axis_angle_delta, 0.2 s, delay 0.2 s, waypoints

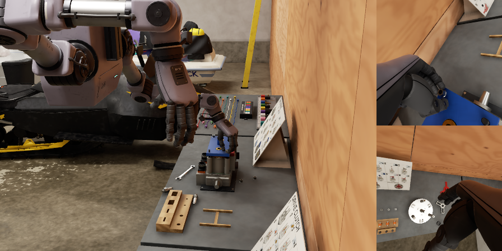R 376 -456 1452, -40 23 -89, 71 -54 -46, 96, tips 15 -12 123, 26 105 124, 5 106 125, -16 106 122, -40 102 103. L 430 500 990, -2 1 -100, -85 53 2, 17, tips 15 -31 124, 22 -64 125, 5 -63 125, -11 -41 64, -27 -38 58. Base. Camera 559 -1317 1753, -16 93 -33, 99 16 -2

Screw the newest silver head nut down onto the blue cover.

right position: 0.0 0.0 0.0; rotation: 0.84 0.52 -0.14 0.5; thumb: 0.0 0.0 0.0
left position: 0.2 -0.2 0.1; rotation: -0.02 -0.04 1.00 24.2; gripper: 1.6; thumb: 0.0 -0.1 0.0; index: 0.0 0.2 0.0; middle: 0.0 0.0 0.0; ring: 0.0 0.1 0.2; little: 0.0 0.0 0.0
base: 0.0 0.0 0.0
